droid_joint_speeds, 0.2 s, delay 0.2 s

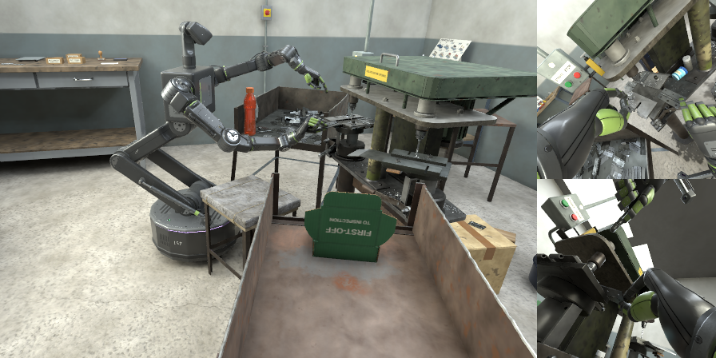R joints 50 5 -62 53 -94 -62 127, 711 -44 795, 100 -6 -1, 1 0 100, 0, tips 17 40 124, 17 51 125, 6 45 63, -10 44 56, -22 42 51. L joints 107 18 -87 74 62 -84 67, 635 72 930, 15 2 -99, -97 -19 -15, 0, tips 33 -78 95, 29 -110 121, 6 -40 64, -10 -38 59, -22 -37 55. Torso joints 189. Base. Camera 763 -1695 1253, -17 89 -41, 98 20 2

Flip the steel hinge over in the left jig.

[0.00, 0.00, 0.00, 0.00, 0.00, 0.00, 0.00, 1.00, 0.000, 0.000, 0.000, 0.000, 0.000, 0.000, 0.000, 0.000, 0.000, 0.000, 0.000, 0.000, 0.000, 0.000, 0.000, 0.00, 0.00, 0.00, 0.00, 0.00, 0.00, 0.00, 1.00, 0.000, 0.000, 0.000, 0.000, 0.000, 0.000, 0.000, 0.000, 0.000, 0.000, 0.000, 0.000, 0.000, 0.000, 0.000, 0.000, 0.000, 0.000, 0.00]
